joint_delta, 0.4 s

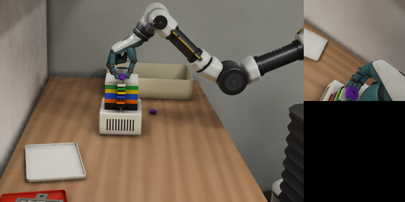R joints 62 7 74 -1 -96 9, 668 -311 208, 0 1 -100, 97 -24 0, 19, tips 15 29 124, 24 63 125, 6 64 125, -10 40 62, -21 39 56. Torso joints 297. Base. Camera 948 1263 623, -23 -93 -30, -97 22 5

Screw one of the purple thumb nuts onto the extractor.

R576414285168462965485t503519494i498490497m500493497r500500497l500501497 B500500500
